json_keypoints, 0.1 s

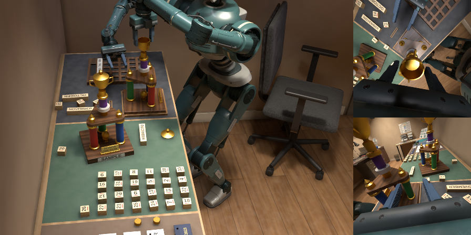R 436 -178 172, 31 91 -27, 95 -32 -1, 54. L 377 -62 332, 0 0 -100, -100 8 0, 67. Base. Camera 1368 1315 1202, -52 -60 -60, -77 63 4
{"right": {"points": [399.5, -287.5, 204.4, 400.8, -166.0, 172.5, 471.4, -189.7, 172.0]}, "left": {"points": [376.9, -61.9, 452.5, 333.5, -58.8, 332.5, 419.9, -65.4, 332.4]}, "base": [0.0, 0.0, 0.000]}

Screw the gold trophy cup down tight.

{"right": {"points": [399.6, -287.5, 204.3, 401.0, -166.0, 172.5, 471.5, -189.7, 172.0]}, "left": {"points": [376.8, -61.9, 452.5, 334.6, -58.8, 332.6, 418.7, -65.2, 332.5]}, "base": [0.1, 0.2, 0.000]}
